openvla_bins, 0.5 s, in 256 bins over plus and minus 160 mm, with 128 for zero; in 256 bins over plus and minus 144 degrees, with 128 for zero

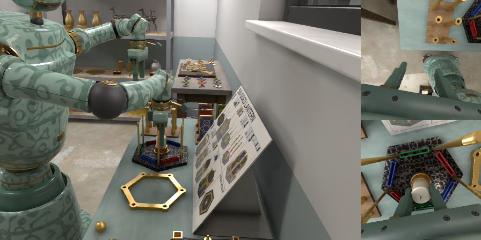R -69 71 1009, -3 93 38, -1 38 -93, 35. L -178 -186 1213, -3 93 38, -25 36 -90, 60. Base. Camera 516, 3 -92 -38

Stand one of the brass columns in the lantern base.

129 112 121 128 128 128 121 142 120 93 128 136 131 89 128 128 128
